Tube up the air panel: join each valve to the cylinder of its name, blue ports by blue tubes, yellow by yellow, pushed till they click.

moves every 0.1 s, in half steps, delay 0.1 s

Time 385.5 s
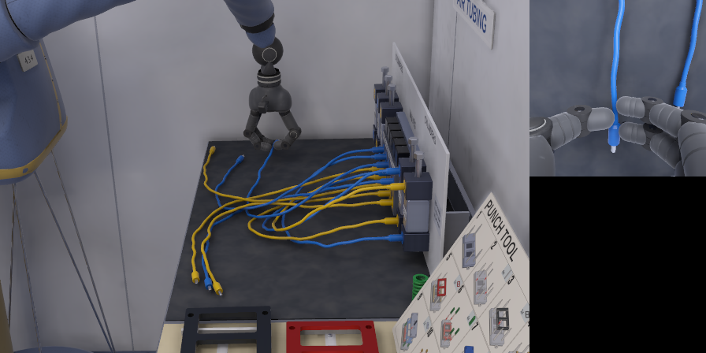C524 R497695744501600504405500530002t500486659i515508660m485512660e472548652

Rt500506497
Rm500496498
R497496499i500495498
R497482493e496486495
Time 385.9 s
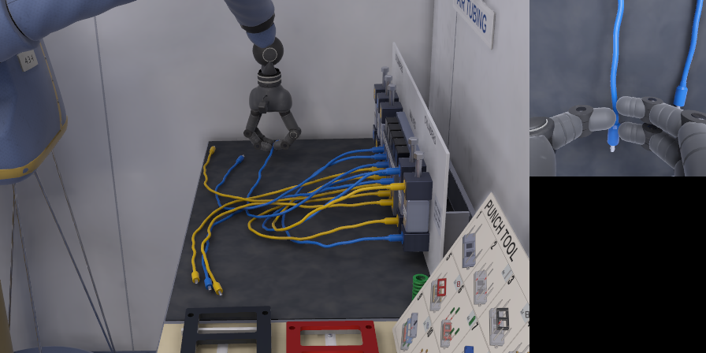C524 R497695744501600504405499530001t500486659i515508661m485512660e472548652

R497466484500502500500
R502452481500508500500i500495497
R511450486500516500500
R526460499500526500500
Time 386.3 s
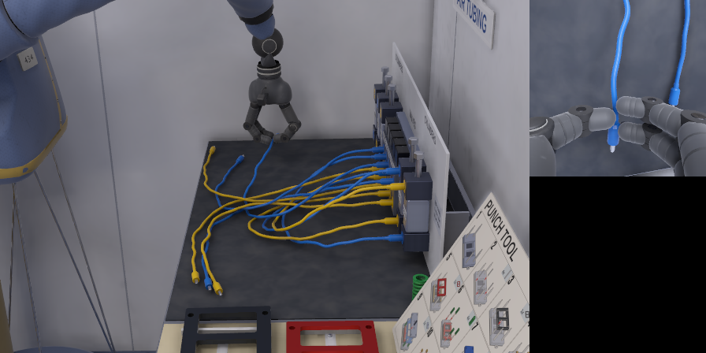C524 R499686740501600504407500536001t500486659i515507661m485511660e470542647

R538476511498534501500
R542488518498538501500
R539496522500538500500e508520523
R536500521499538498500
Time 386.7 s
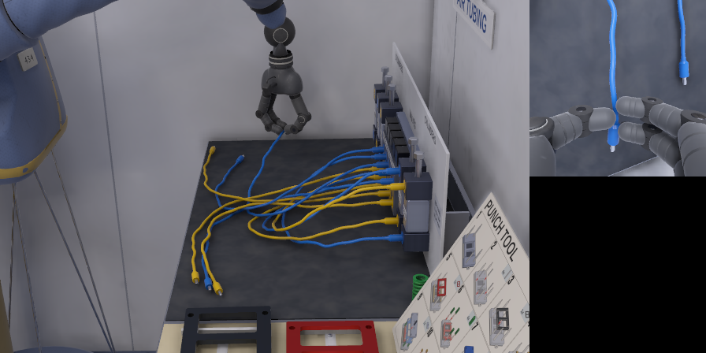C524 R506683743501600503418499557001t500486659i515507660m485511660e470544648

R533502520499538498500
R533504518500538500500
R533504518500536500500
R533504518499536498500
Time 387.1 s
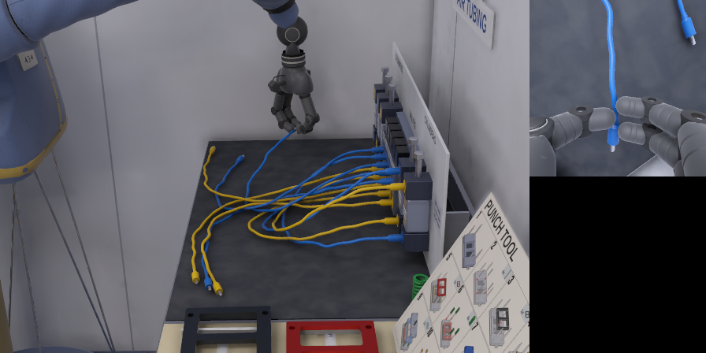C524 R515684747502600502440499580001t500486659i515507660m485511660e473550654

R533506518501538497500
R534508517501538497500e507530525
R534508517500538500500
R535508519500536500500
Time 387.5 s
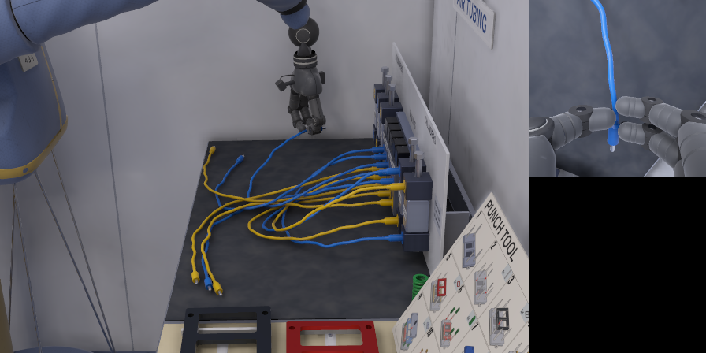C524 R522686750503600502462500593001t500486659i515507660m485511660e474554657

R539508517499536498500
R543510517499538498500
R548512518499536498500
R553512515501526497500
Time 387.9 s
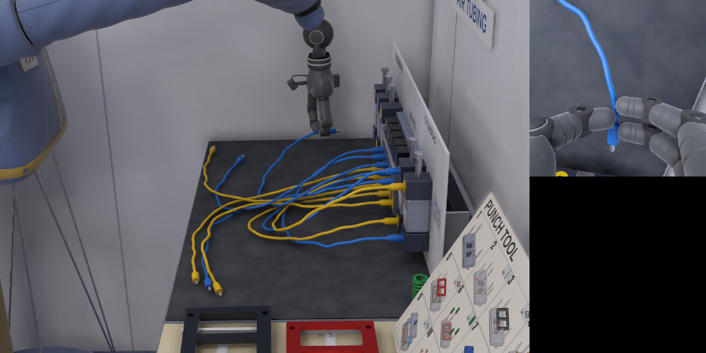C524 R532689753503600500490500599001t500486659i515507660m485511660e475562664

R557512513501514497500
R553510511e499526549
R545508508
R533504505499500498500
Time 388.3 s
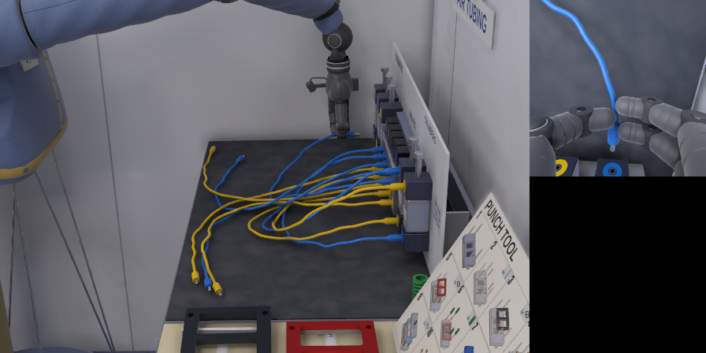C524 R544692756503600500499500600000t500486659i515507660m485511660e476568673

R521502502
R509500500
hold
R498496501
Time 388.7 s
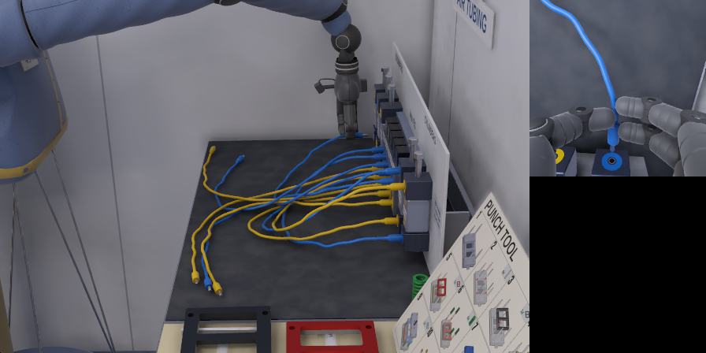C524 R549693756503600500500500600000t500486659i515507660m485511660e476570677

R498496501
hold
hold
R503494501
R510490502
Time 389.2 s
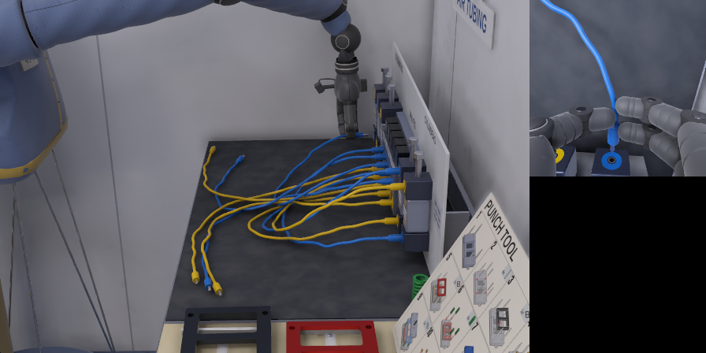C524 R549692756504600500499500600000t500486659i515507660m485511660e476570677

R512490501
R510494502
R507500501
R504504500
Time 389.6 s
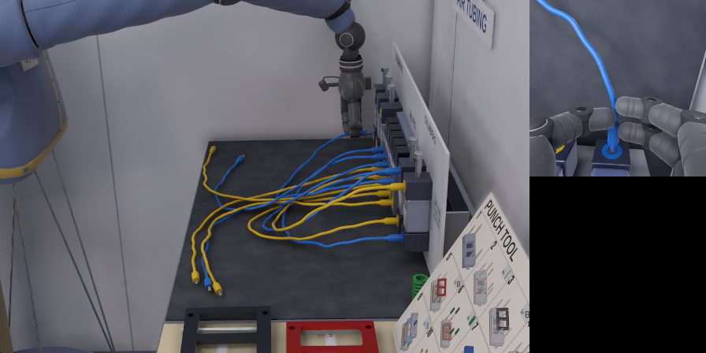C524 R552692756504600500499500600000t500486659i515507660m485511660e475571679

R504504500
R503502501
R503502501
R504500500
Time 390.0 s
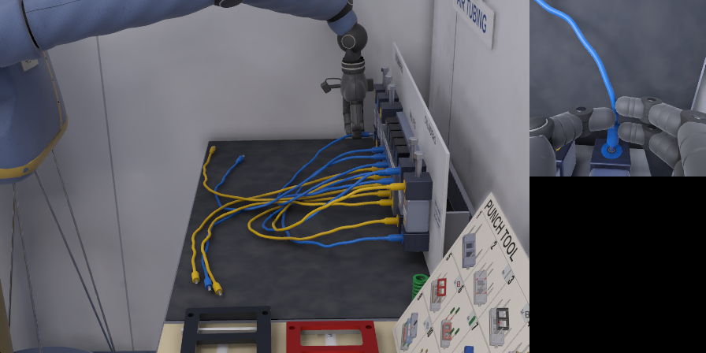C524 R553693756504600500499500600000t500486659i515507660m485511659e475572680

Rt500504497i500497498m500497499
hold
Rt500505497i500496498
Rm500496499
Rt500507496i500495497m500495498
R505496497t500511493i500491495m500492496
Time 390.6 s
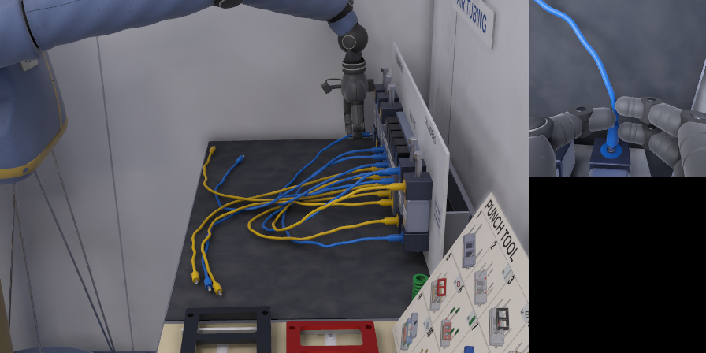C524 R553693757504600500499500600000t500486659i515507660m485511659e475573681

R511494495t500513492i500489494m500490495
R513496494t500513492
R514498496
R516496497t500513492
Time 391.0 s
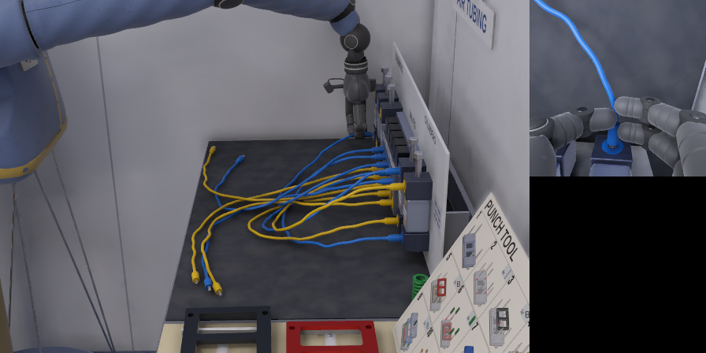C524 R555693756504600500499500600000t500487659i515506660m485511659e475573682

R519496498
R521496497
R519498498m500489495
hold
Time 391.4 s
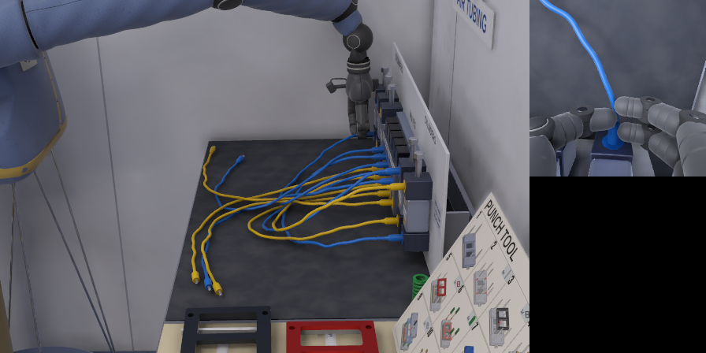C524 R556693756504600500499500600000t500487659i515506660m485511659e475575684

R521496497
Rt500511493i500491495m500491496
Rt500509495i500493496m500493497
Rt500507496i500495497m500495498
Rt500505497i500497498m500497499
R518498496t500504498i500498499m500498500
R512498497
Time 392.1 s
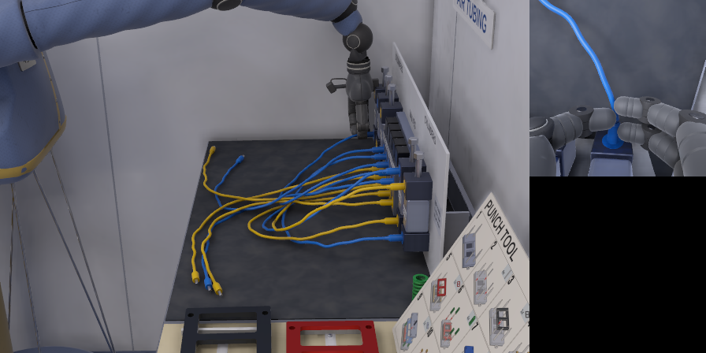C524 R556693756504600500499500600000t500486659i515505660m485511659e475575684

R504498500500500500500
R496498502m500496499
R492500502t500506497i500497498
R492500502t500504498i500498499m500497499
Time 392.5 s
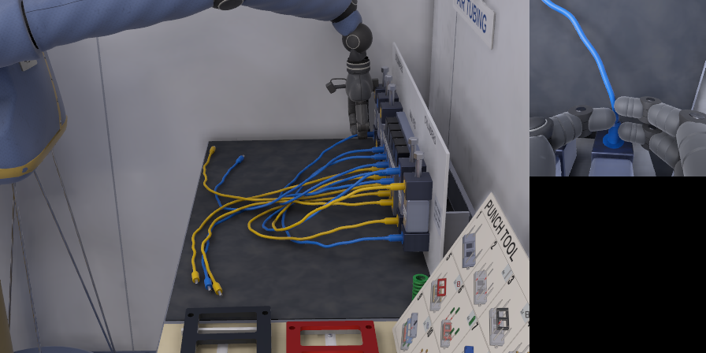C524 R556693756505600500500500600000t500486659i515506660m485511660e475574682

Rt500505498i500497499m500496499
hold
Rt500506497i500496498
hold
R498498501t500503498i500501499m500499499
R500498500t500497499i500509500m500505500
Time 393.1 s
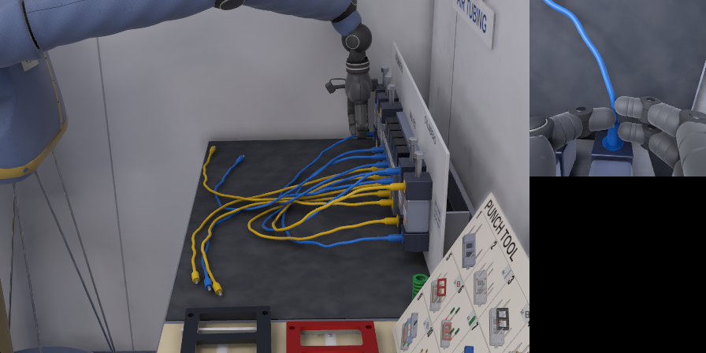C524 R556693756504600500499500600000t500486659i515506660m485511660e475574682

Rt500492500i500514500m500509500
R496494502t500492500i500513500m500509500
R485482500t500494500i500508500
R471472500i500503500m500502500
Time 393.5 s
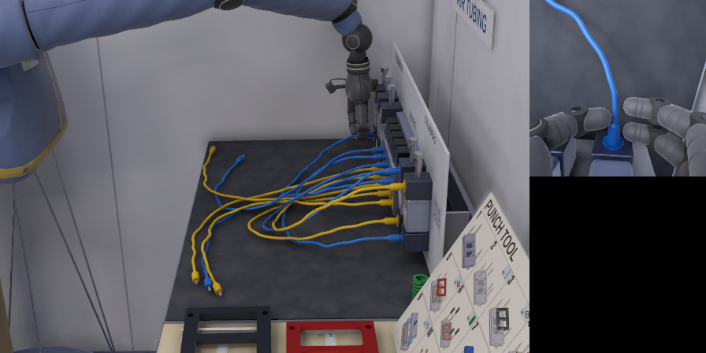C524 R556692756504600500499500600016t500480659i515518660m485518660e475574682

R454462497500498500500t500500499e500466471
R440458495500494500500e498452461
R431458490500482500500t500501500
R424466489499472503500
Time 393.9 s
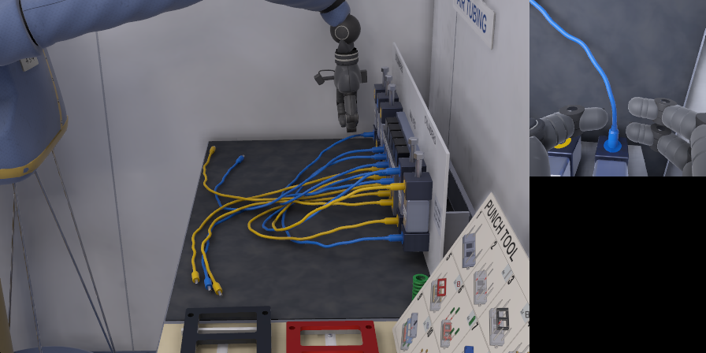C524 R547685756505600500497500600020t500478658i515520660m485521660e475564674

R427476490499466503500
R431482490501464502500
R434488491501464502500
R437490492499466503500e494474477
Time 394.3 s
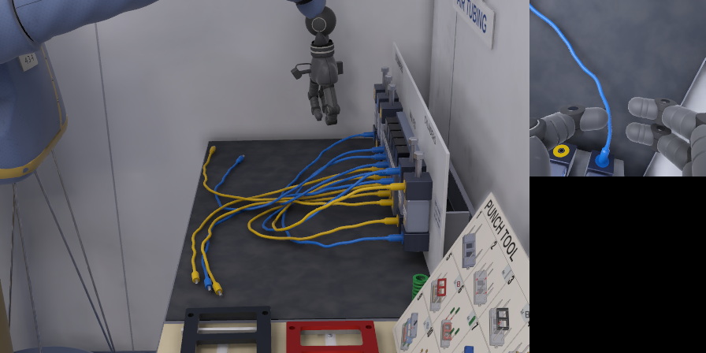C524 R532680753505600501474500596020t500478658i515520660m485520660e474555663

R437494492499466503500e493476481
R440494490498466501500e494478477
R441498492499466503500e494482478
R441500492499464503500
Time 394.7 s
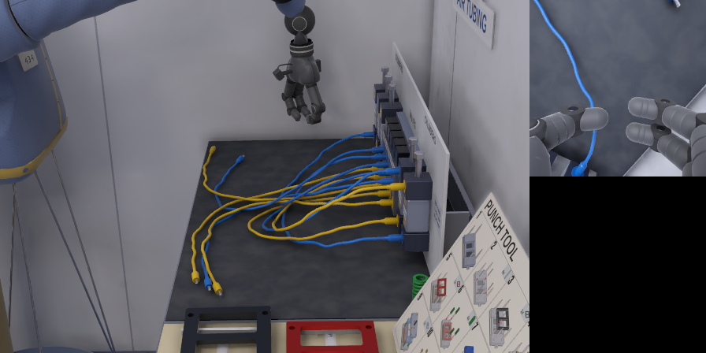C524 R517679750504600502447500585020t500478658i515520660m485520660e471547656

R443502491498464501500
R441504492500466500500
R439506491501466502500
R438506489499466503500e494486487
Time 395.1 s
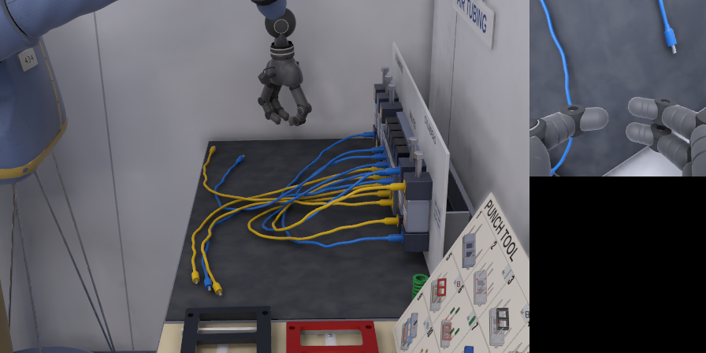C524 R504680748503600503426500568020t500478658i515520660m485520660e470543651

R438510489498466501500e495486494
R434514491498466501500e497492493
R429524489500466500500e500500491
R427530485500468500500e502504490
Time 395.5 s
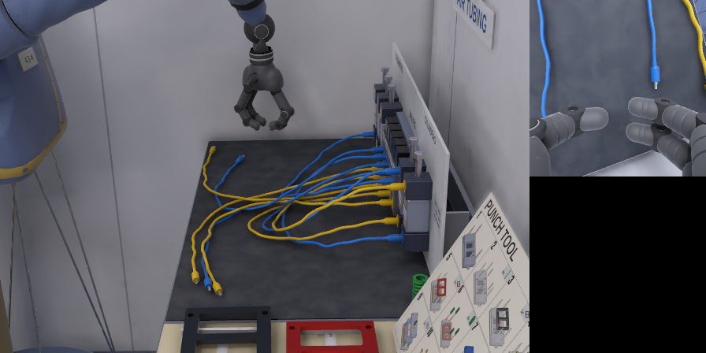C524 R492682746502600503413500549020t500478658i515520660m485520660e469540650

R432534487499480503500e506514495
R441540492499492503500e511524499
R458540495
R472536497
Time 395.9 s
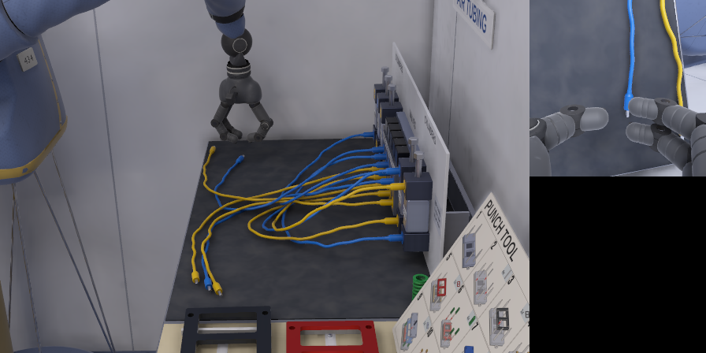C524 R478690743501600503406500534020t500478658i515520660m485520660e470542649

R487528500500500500500
R493520499
hold
R498500501
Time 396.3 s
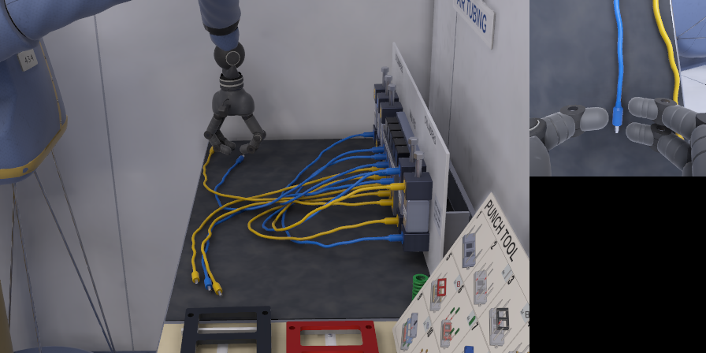C524 R474697742501600503406500534020t500478658i515520660m485520660e472547650

hold
hold
R496508502
R494518501
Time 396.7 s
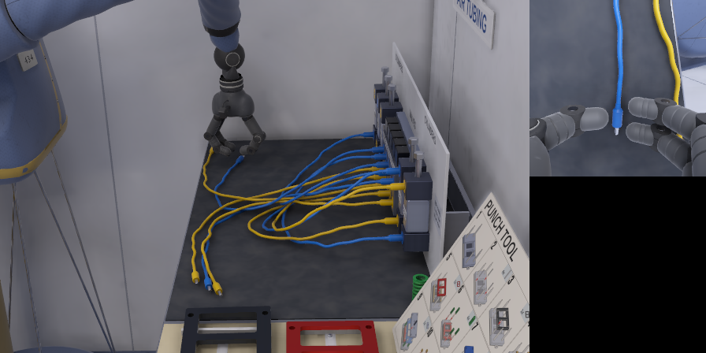C524 R474697742501600503406500534020t500478658i515520660m485520660e472547650

R496524500500498500500
R497526499
R496524502e506520508
R496518502e503512507
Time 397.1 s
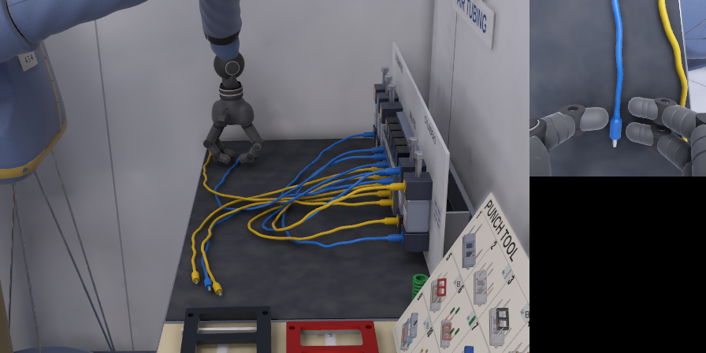C524 R473703742501600503406500533020t500478658i515520660m485520660e473551651

R498508501
R498502501
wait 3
Rt500505500i500495500m500495500
R500500500
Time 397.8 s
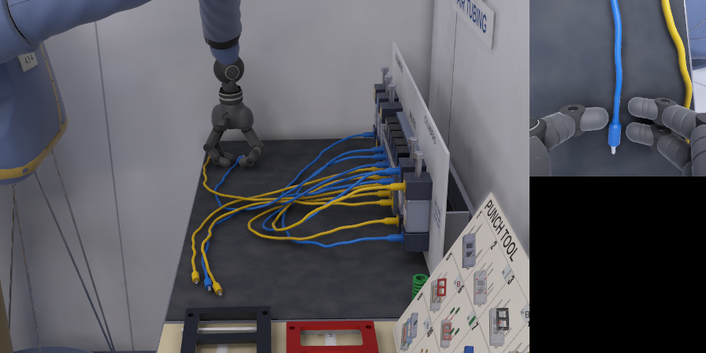C524 R473705742501600504406500533019t500478658i515520660m485520660e474552652

R500502500
Rt500503500i500496500m500495500
Rt500503500i500496501m500495500
R499500503t500503500i500496501
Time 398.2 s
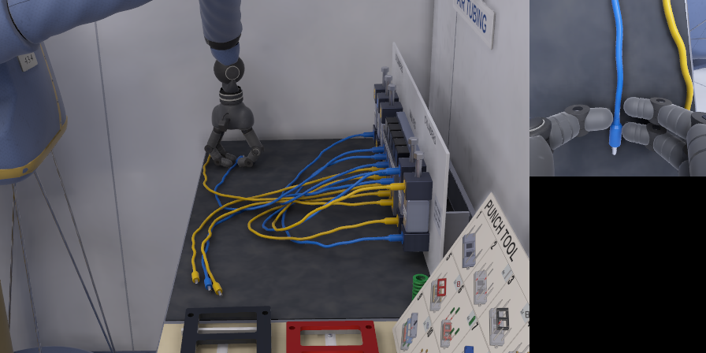C524 R473705742501600504406500533008t500484658i515514659m485514660e474552652

R499498503t500504500i500496501m500495500
R499496503t500504500i500496501m500501500
R498492501t500499500i500495500
R498484501t500499499i500495499
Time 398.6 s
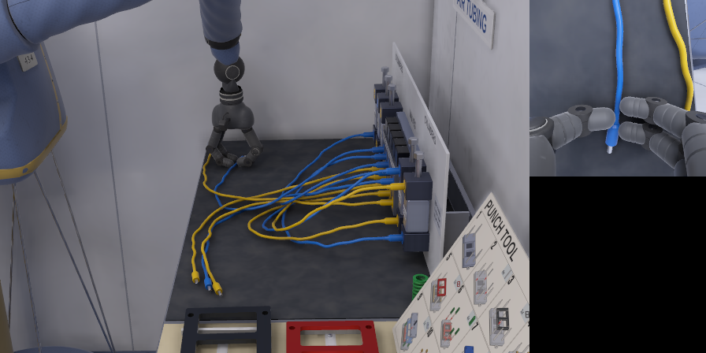C524 R473705742501600504406500533003t500486660i515511661m485513661e473552651

R498474501i500494500
R496466502i500495500
R497460503t500502499i500499499
R497460503t500505498i500499498m500497499
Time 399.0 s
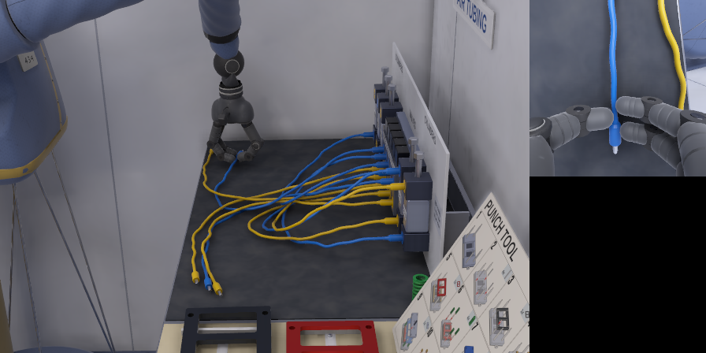C524 R473699741501600504406500534004t500484659i515506661m485514660e472548650

R499474503t500506497i500497497m500496498
Rt500507497m500495498
hold
hold
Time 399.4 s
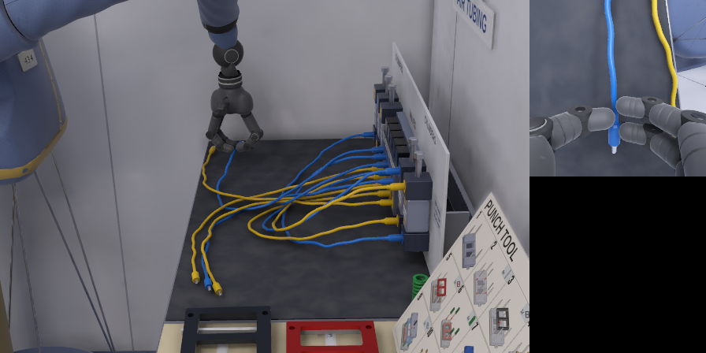C524 R473695742501600504406500533002t500486659i515507660m485512659e471546649

R506484495t500504498m500498499e495488494
R516466488
R530450479500504500500
R541444474500508500500
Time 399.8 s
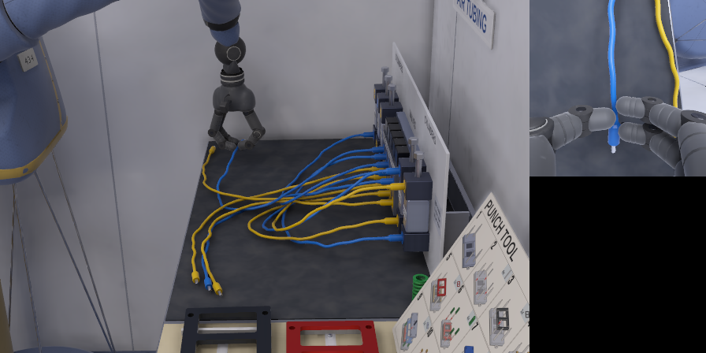C524 R476691740501600504406500534001t500486659i515507660m485512659e469541645

R551444472500520500500
R554448475498532501500e489480467
R553454477498536501500e491484476
R551462481500538500500e495492480
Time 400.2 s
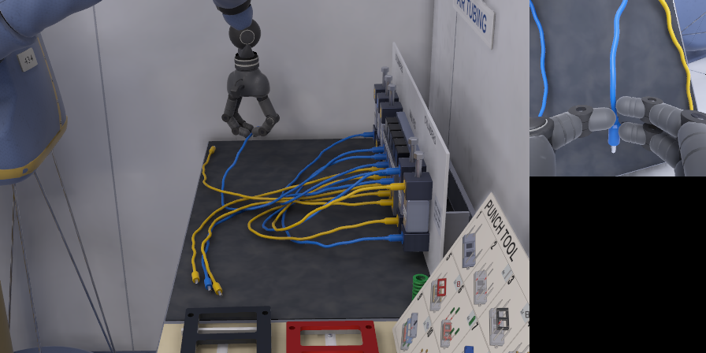C524 R486680734501600504412499547001t500486659i515507660m485512659e467537639

R552470483499538498500
R552474483499536498500
R552478483500538500500
R552482485500538500500
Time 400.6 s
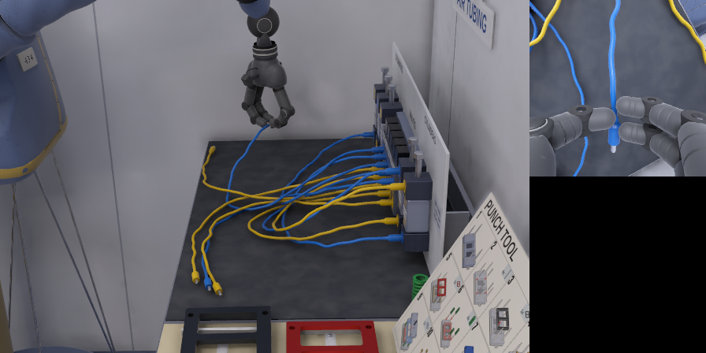C524 R498674730502600503428500570001t500486659i515507660m485512659e466536634

R551486485498536501500
R551490487497536499500
R554494488499538498500e508516503
R554496488499538498500e508518503
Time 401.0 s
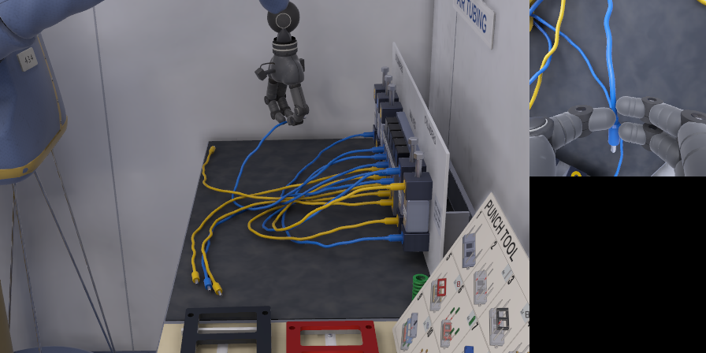C524 R510671726502600502451500587001t500486659i515507660m485512659e467539633

R556498487500538500500e510522507
R559506488500538500500
R562512487499538498500
R565520488499536498500
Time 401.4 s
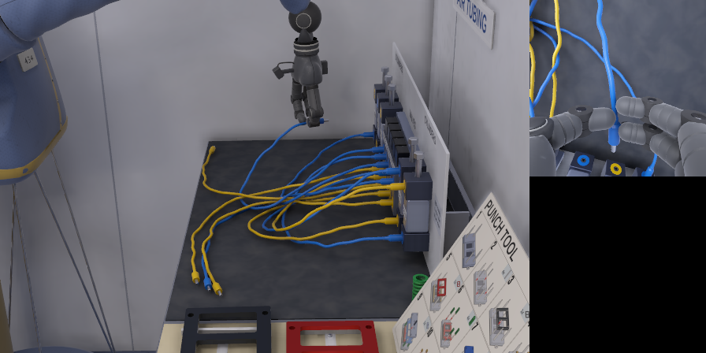C524 R523671723502600501478499598001t500486659i515507660m485512659e469543634

R570532490499532498500
R571544491499526498500e521552532
R563552493499514498500e520550533
R551554496e517550527
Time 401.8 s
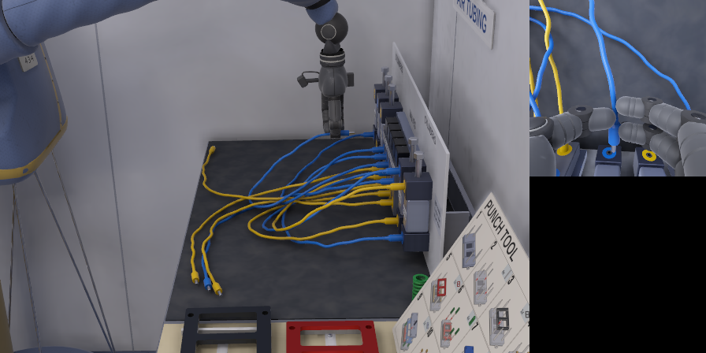C524 R540680720502600500504500600001t500486659i515507660m485512659e474555640

R532550498e515546522
R522540499e510536517
R513528500
R507518501
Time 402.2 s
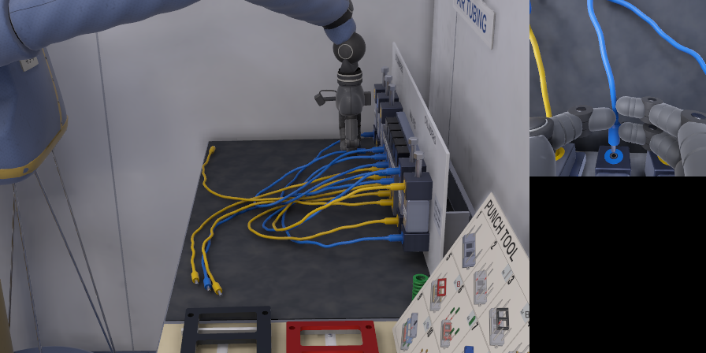C524 R547691719502600500504500600001t500486659i515507660m485512659e476562643

R501510502
hold
hold
R497496503
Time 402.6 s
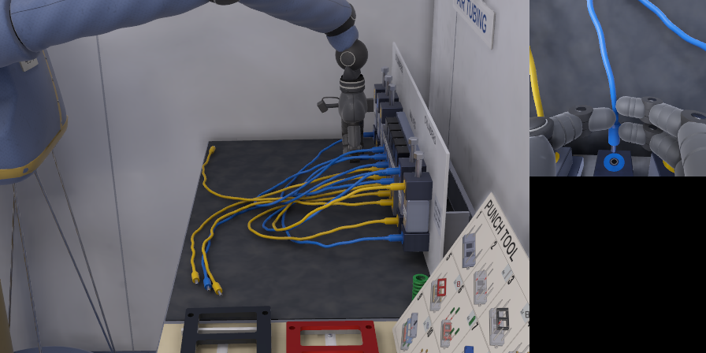C524 R548693719503600500504500600001t500486659i515507660m485512659e477563643

hold
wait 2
R496496502
hold
hold
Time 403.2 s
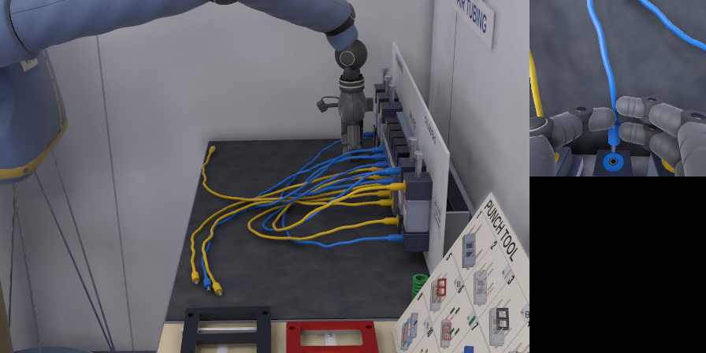C524 R548693719503600500504500600001t500486659i515507660m485512659e477563643

hold
R505492502500498500500
R510488502499496498500
R512490501
R509494500
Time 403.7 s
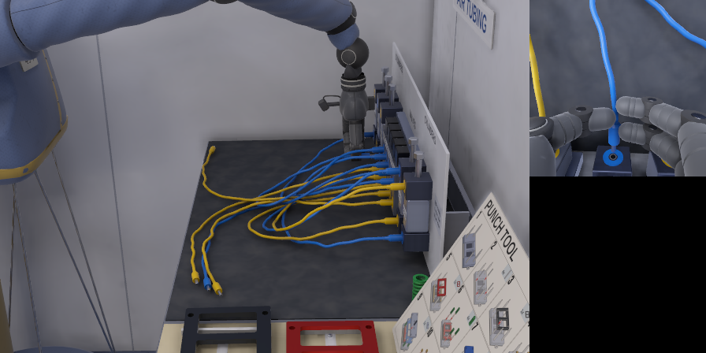C524 R549692719503600500502500600001t500486659i515507660m485512659e476562644

R507500501
R505502502
R505504502
R504502500
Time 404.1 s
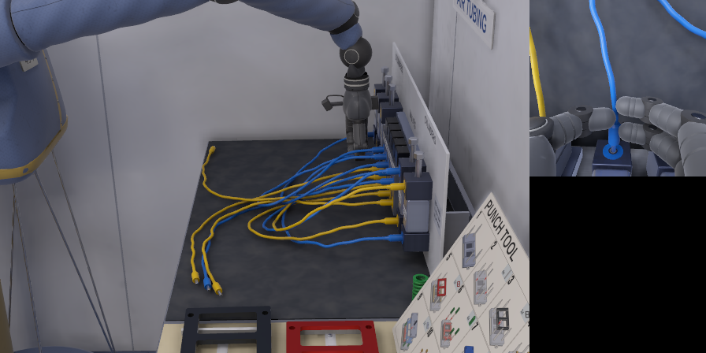C524 R551692719503600500502500600001t500486659i515507660m485512659e477563645

R504500500
R503496503
hold
R501496502m500498500
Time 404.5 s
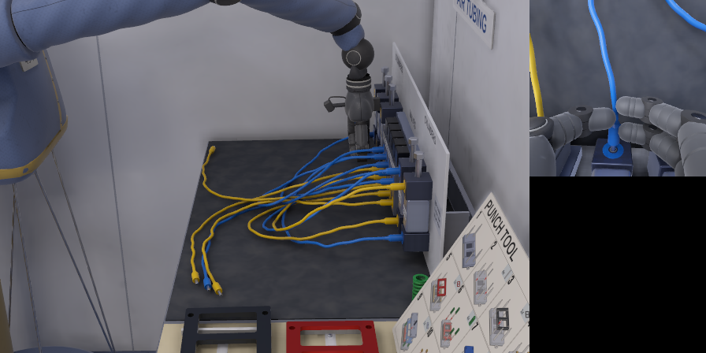C524 R553693719504600500502500600001t500486659i515507660m485512659e477564646

hold
hold
R505496497i500496498
R510496498
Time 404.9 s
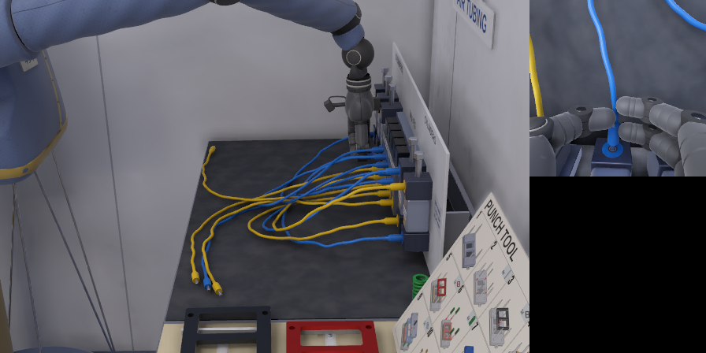C524 R553693719504600500502500600001t500486659i515507660m485512660e477564646

R513496499
R513496499
R515496500
R518496501
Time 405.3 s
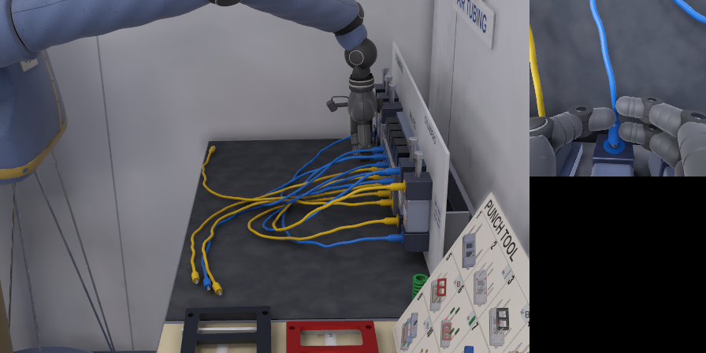C524 R554692718503600500502500600001t500486659i515507661m485512660e477564647

R518496501
R521496502t500506497i500496498m500496498
Rt500506496
R516498501t500505497i500497498m500497498
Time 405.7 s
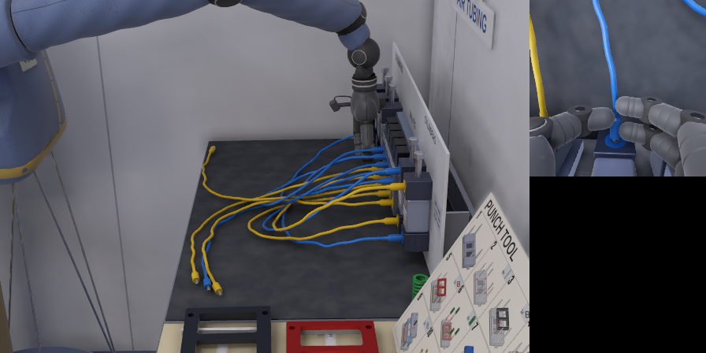C524 R556692718503600500502500600003t500485659i515507661m485513660e477565648

hold
Rt500506497i500495497m500496498
hold
Rt500507497i500494497m500495498
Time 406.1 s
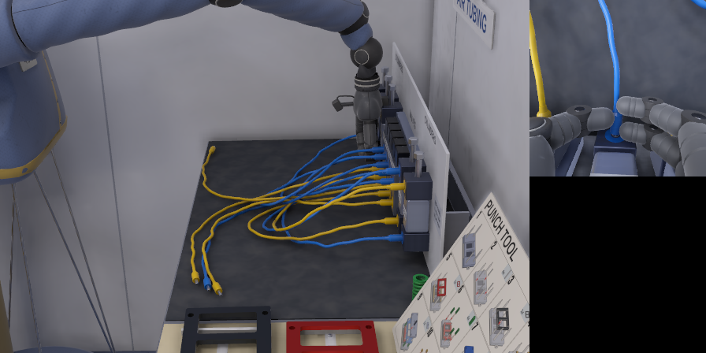C524 R558692718504600500502500600003t500485659i515508661m485513660e477566649

hold
R503498501t500508496m500494498
R501498502t500509496i500493497
Ri500493496m500493497
hold
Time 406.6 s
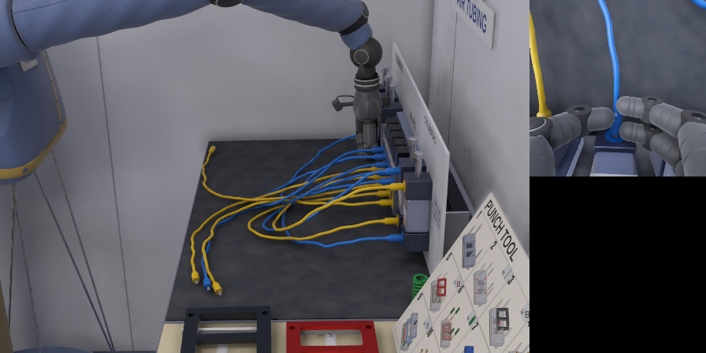C524 R558692718504600500502500600003t500485659i515508661m485513660e477565649

R501500502m500494497
Rt500508496i500494497
Rm500495497
Rt500504497i500498498m500498498
R501502502t500498498i500507499m500503499
Rt500494500i500512499m500507500
Rt500493501i500512500m500508501
Rt500493501
R500498500t500494500i500503500m500505500
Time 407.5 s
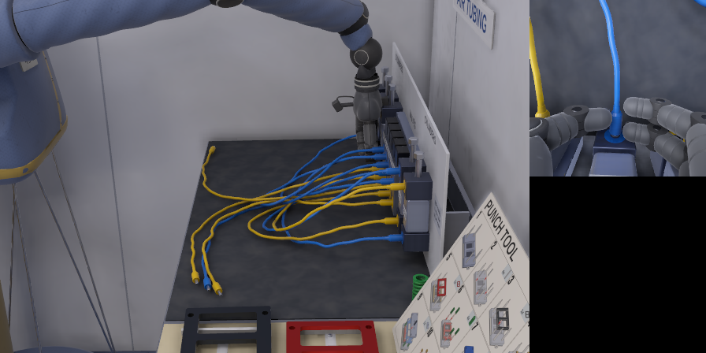C524 R558693718504600500502500600014t500481658i515517660m485518660e477565649

R499498498
R493498499501500502500
R486500498
R480500500t500498501m500500501e499500494
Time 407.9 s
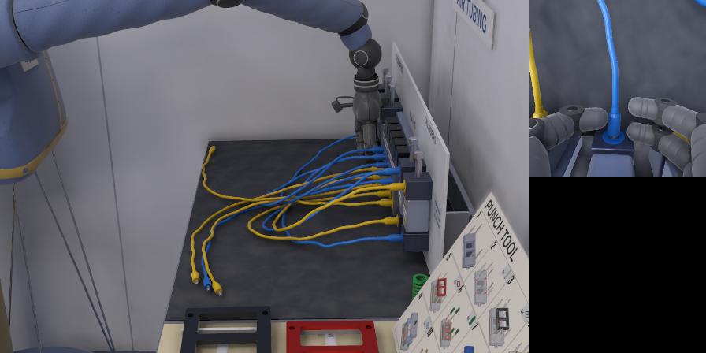C524 R557693719504600500502500600022t500477658i515520660m485522660e477565649

R481500502m500498500
R486498504t500501500
Rt500503500
hold
